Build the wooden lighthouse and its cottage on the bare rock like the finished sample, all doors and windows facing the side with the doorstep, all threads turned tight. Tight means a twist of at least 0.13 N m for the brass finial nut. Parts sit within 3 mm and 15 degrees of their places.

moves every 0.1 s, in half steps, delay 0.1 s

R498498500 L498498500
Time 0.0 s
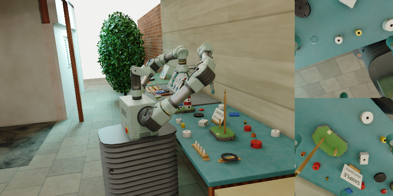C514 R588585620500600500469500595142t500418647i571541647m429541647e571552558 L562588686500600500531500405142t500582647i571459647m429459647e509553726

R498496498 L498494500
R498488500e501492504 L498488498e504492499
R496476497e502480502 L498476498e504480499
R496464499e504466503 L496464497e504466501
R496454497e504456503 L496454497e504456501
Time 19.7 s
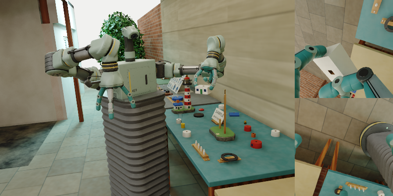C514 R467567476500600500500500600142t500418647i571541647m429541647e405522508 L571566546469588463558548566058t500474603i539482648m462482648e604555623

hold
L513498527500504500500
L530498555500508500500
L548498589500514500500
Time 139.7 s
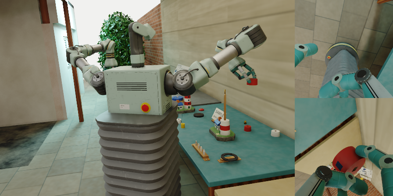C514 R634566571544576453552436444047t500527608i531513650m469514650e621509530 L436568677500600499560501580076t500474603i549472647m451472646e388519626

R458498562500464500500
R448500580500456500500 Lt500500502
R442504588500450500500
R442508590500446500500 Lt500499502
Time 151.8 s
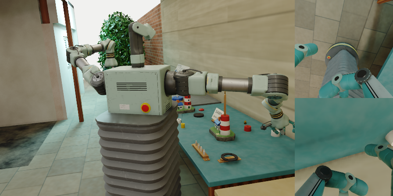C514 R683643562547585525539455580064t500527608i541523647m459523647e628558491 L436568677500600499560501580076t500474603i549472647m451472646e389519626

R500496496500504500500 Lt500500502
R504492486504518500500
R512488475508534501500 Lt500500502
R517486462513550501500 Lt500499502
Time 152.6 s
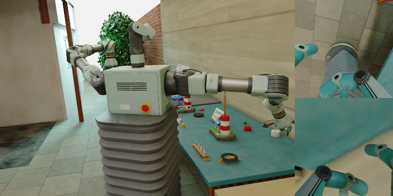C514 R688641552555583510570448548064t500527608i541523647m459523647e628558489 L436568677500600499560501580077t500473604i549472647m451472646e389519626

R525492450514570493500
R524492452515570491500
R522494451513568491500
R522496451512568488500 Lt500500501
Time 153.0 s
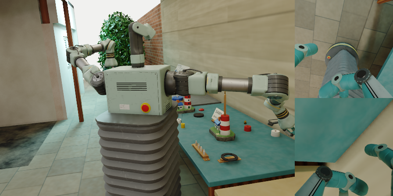C514 R693640543559581494581442511064t500527607i541523647m459523647e628558492 L436568677500600499560501580076t500474603i549472647m451472646e389519626

R524496452510566487500
R523496455508564486500 Lt500500501
R521496459508556488500 Lt500500502
R512496473503536493500
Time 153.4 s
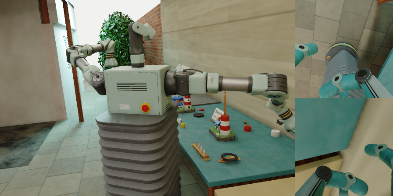C514 R697640534559577475574436477064t500527608i541523647m459523647e630558497 L436568677500600499560501580076t500474605i549472647m451472646e389519626

R504496486502518496500 Lt500500502
hold
Lt500500498
Lt500500497
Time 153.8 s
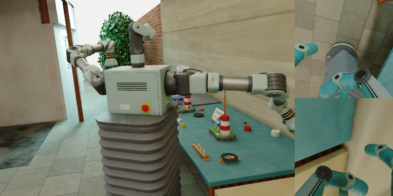C514 R698640533558576471570435471064t500527607i541523647m459523647e630558499 L436568677500600499560501580076t500474606i549472647m451472646e389519626

hold
B506502502
B516507507
B527512512
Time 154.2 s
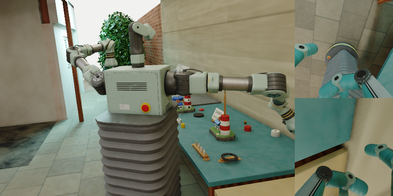C514 R698640534558576472571436471064t500527608i541523647m459523647e631558503 L435567678500600500560500580076t500474604i549472647m451472646e388519629

Lt500500501 B536516516
B544520519
R498496504 Lt500500502 B549522521
Lt500500502 B551523522
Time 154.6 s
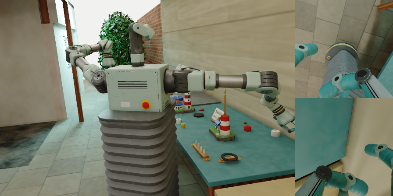C514 R696640563559576474572435475064t500527607i541523647m459523647e631558530 L427568694500600499556501583077t500473605i549472647m451472646e382519642

Lt500500502 B550523522
B546521520
Lt500500498 B540518517
Lt500500497 B532515514
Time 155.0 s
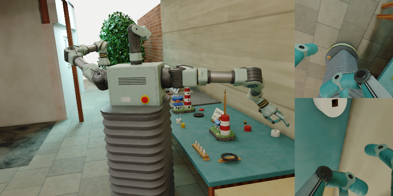C514 R692640602561576478574435480064t500527607i541523647m459523647e629558559 L414568714500600499550501586076t500473606i549472647m451472646e373519657

B523510510
B512505505
hold
hold
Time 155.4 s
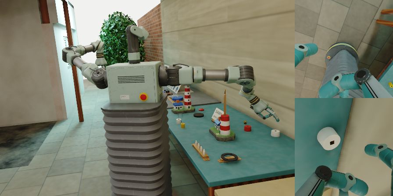C514 R690639612561576479574435481064t500527608i541523647m459523647e628558568 L410568720500600499549501587076t500473604i549472647m451472646e370519661

Lt500500501
hold
Lt500500502
Lt500500502
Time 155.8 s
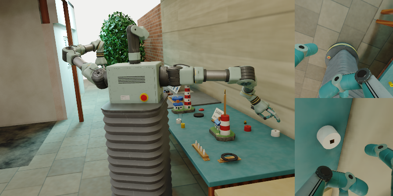C514 R690640611561576480574436481064t500527607i541523647m459523647e628558569 L411567718500600500549500587077t500473605i549472647m451472646e371519662

Lt500500502
hold
Lt500500498
Lt500500497
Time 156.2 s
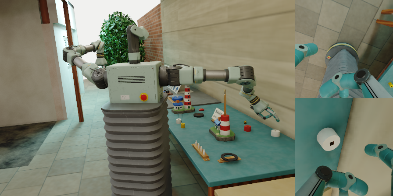C514 R690640612561576479574435481064t500527608i541523647m459523647e628558569 L411568719500600499549501587077t500473606i549472647m451472646e370519662

hold
hold
R498516499502516497500
R498536499504530493500
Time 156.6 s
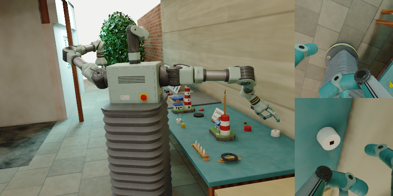C514 R690640612561576479574435481064t500527607i541523647m459523647e628558570 L411568719500600499549501587077t500473604i549472647m451472646e371519662

R498558499503532492500 Lt500500501
R497564501502524494500
R497548498 Lt500500502
Lt500500502
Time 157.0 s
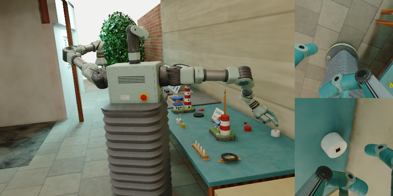C514 R690650612560574470567433468064t500527608i541523647m459523647e628562581 L411568719500600499549501587077t500473605i549472647m451472646e371519662

Lt500500502
R497496498
Lt500500498
Lt500501497
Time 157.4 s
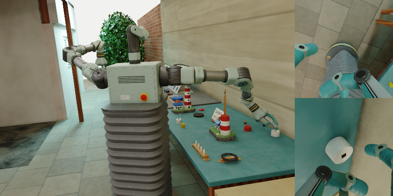C514 R690652611560574470566433467064t500527607i541523647m459523647e628562582 L411568719500600499549501587077t500473607i549472647m451472646e370519662

hold
hold
R500496500
R498496499
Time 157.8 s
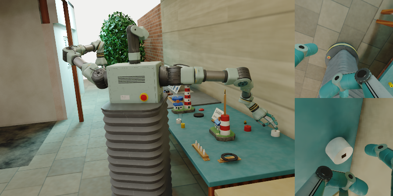C514 R690652612560574470566433467064t500527607i541523647m459523647e628562582 L411568719500600499549501587076t500474604i549472647m451472646e371519662

Lt500499501
hold
Lt500499501
Lt500500502
R498508499 Lt500500501
R498528499 Lt500501498
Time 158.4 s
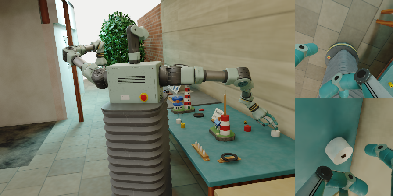C514 R690652611560574470566433467064t500527608i541523647m459523647e628562582 L411568719500600499549501587076t500474606i549472647m451472646e371519662

R498544499
R499548497
R498536499 Lt500500499
R497520498
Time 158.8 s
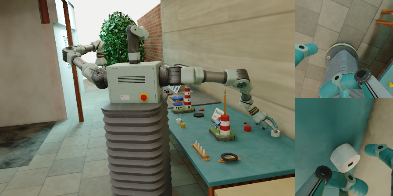C514 R690660611560574470566433467064t500527608i541523647m459523647e627567587 L411568719500600499549501587076t500474603i549472647m451472646e371519662

hold
Lt500500501
hold
Lt500500502
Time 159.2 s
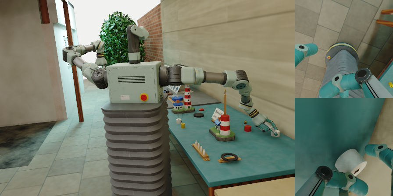C514 R690661611560574470566433467064t500527607i541523647m459523647e627567587 L411568719500600499549501587076t500474605i549472647m451472646e371519662

hold
Ri492496500m508496500 Lt500499502
Ri489494501m511494501 Lt500499502
Ri489494501m511494501 Lt500500501
Ri489494501m511494501 Lt500501498
R498496499i488493500m512493500 Lt500501497
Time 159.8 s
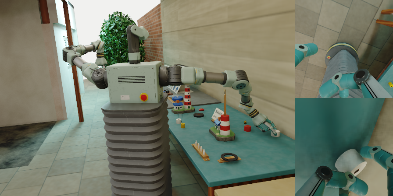C514 R690661611560574470566433467049t500527608i531518648m469518648e627567587 L411568719500600499549501587077t500473607i549472647m451472646e371519662

Ri488493499m513493499
Ri486493498m515493497
Ri486494497
hold
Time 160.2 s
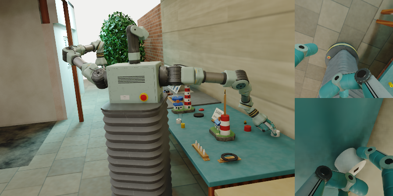C514 R690661611560574470566433467045t500527608i529515650m471515650e627567587 L410568719500600499549501587076t500474604i549472647m451472646e371519662

Ri486495497m514495497
Lt500500501
hold
Lt500499502
hold
R498496499
R498470499 Lt500500498
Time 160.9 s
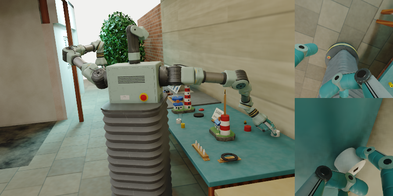C514 R690660611560574470566433467045t500527607i529515650m471515650e627567587 L410568719500600499549501587077t500473606i549472647m451472646e371519662

R498438496502502501500
R496402481502510501500 Lt500501498
R490384463500522500500
R485390441500536500500
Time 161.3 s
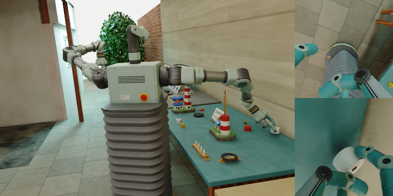C514 R690647609558575467565433463044t500527607i529512650m471512650e628561578 L411568719500600499549501587076t500474603i549472647m451472646e371519662

R483408423500548500500
R480426412500556500500 Lt500500501
R481438407498558499500
R480442404498560499500 Lt500500502
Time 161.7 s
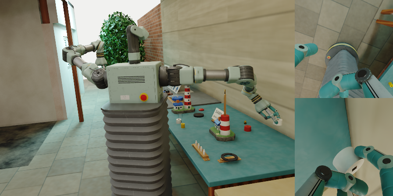C514 R687633595546575452551434445044t500527608i529512650m471512650e628558568 L411568719500600499549501587076t500474604i549472647m451472646e371519662

R480442404497560501500
R478440403499560502500 Lt500499502
R478440408500558500500
R479444418498554499500 Lt500500498
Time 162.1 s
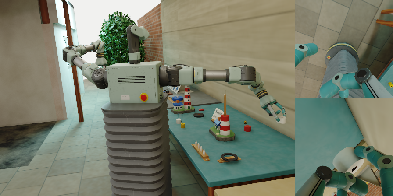C514 R683624580528575440532434432044t500527607i529512650m471512650e627557560 L411568719500600499549501587076t500474606i549472647m451472646e371519662

R478450429498548499500
R478454438497544501500
R474454441499544502500
R470450443499544502500
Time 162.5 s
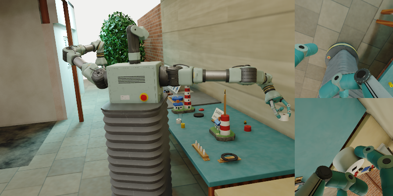C514 R679615566507575434508433426044t500527608i529512650m471512650e626555556 L411568719500600499549501587076t500474604i549472647m451472646e371519662

R465446443500548500500
R457438442498556499500
R447432445498560499500 Lt500500501
R438428451500562500500e488440478
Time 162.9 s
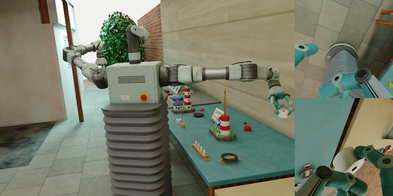C514 R671605556485574435484433427044t500527607i529512650m471512650e624549552 L411568719500600499549501587076t500474604i549472647m451472646e371519662

R431428463500562500500e485432479 L497498498t500500502
R425426473500562500500e481424478
R420426485499562502500e477422481
R416428494499562502500e472424477 Lt500500498
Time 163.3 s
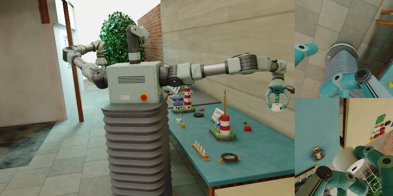C514 R658593551463575445458433438044t500527608i529512650m471512650e621536547 L411568719500600499549501587076t500474606i549472647m451472646e371519662

R414432505499562502500e471426479 Lt500500497
R417438516500564500500e470436476
R421444528502564501500e470446476
R427452541502566501500e474464474
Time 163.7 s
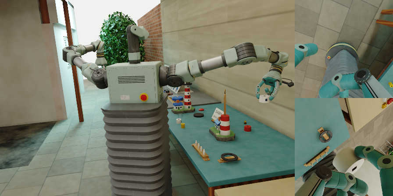C514 R646583553447575460440433455044t500527607i529512650m471512650e615524543 L411568719500600499549501587076t500474603i549472647m451472646e371519662

R433460553501566503500e477484469 Lt500500501
R439466563502568501500e482506460
R446474574502566501500e487528456 Lt500500502
R450482582502564501500e492554452
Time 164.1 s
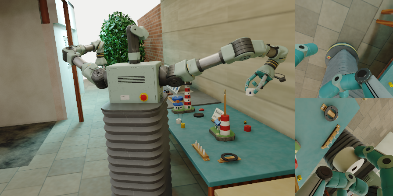C514 R634577564435575484428433482044t500527608i529512650m471512650e612524536 L411568719500600499549501587076t500474604i549472647m451472646e371519662

R457488591500562500500e499574457 Lt500500502
R462494597500562500500e504588464 Lt500500502
R466496602499562502500e504586474
R468498603501562503500e509582486 Lt500500498
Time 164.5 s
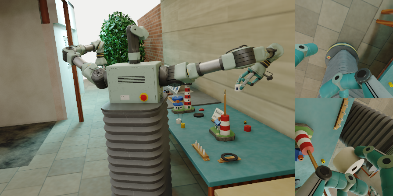C514 R627575580434575509426434509044t500527608i529512650m471512650e612537529 L411568719500600499549501587076t500474607i549472647m451472646e371519662

R467498604501562503500e506582490 Lt500500497
R467500604502560501500
R469502597500556500500
R476508579500548500500
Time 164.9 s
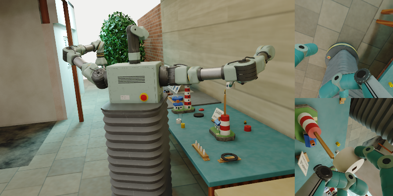C514 R621576602442575534435433537044t500527607i529512650m471512650e613550528 L411568719500600499549501587076t500474604i549472647m451472646e371519662

R481512556502534501500
R489510529502520501500 Lt500500501
R496504510
Lt500500502
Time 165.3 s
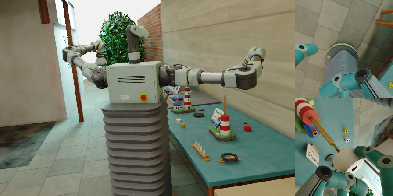C514 R618578610448574542442433546044t500527608i529512650m471512650e613555528 L410568719500600499549501587076t500474604i549472647m451472646e371519662

hold
Lt500500502
hold
Lt500500498
